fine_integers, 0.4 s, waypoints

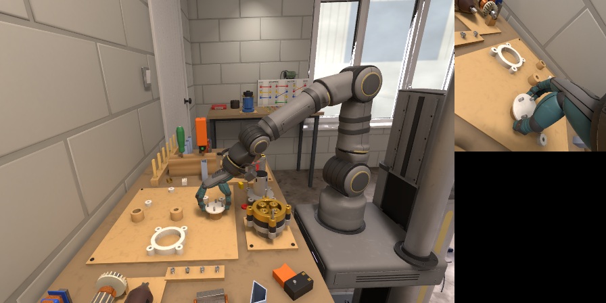R 453 71 35, 0 0 -100, 100 -9 0, 52, tips 13 7 104, 20 71 105, 5 72 105. Base. Camera 418 614 383, -1 -94 -33, -100 2 -3
45291,7103,3473,-23151,-21217,-22,5179,1261,732,10446,2015,7147,10546,549,7195,10514,0,0,0

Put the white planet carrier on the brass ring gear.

44620,7484,6670,-22502,-21906,-10,3483,1361,2232,10346,1980,6455,10546,501,6385,10415,-2,3,1
